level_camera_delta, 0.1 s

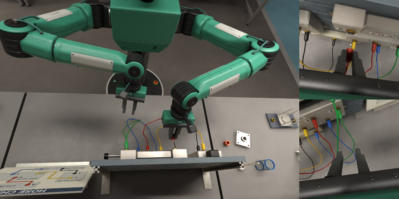R -4 659 267, -6 90 -43, -99 0 14, 28. L 179 657 167, 2 91 -42, -100 0 -4, 13. Base. Camera 939, 11 89 44, 99 -13 0

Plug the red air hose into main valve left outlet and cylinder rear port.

R500500500 L503500494500500500487 B500500500
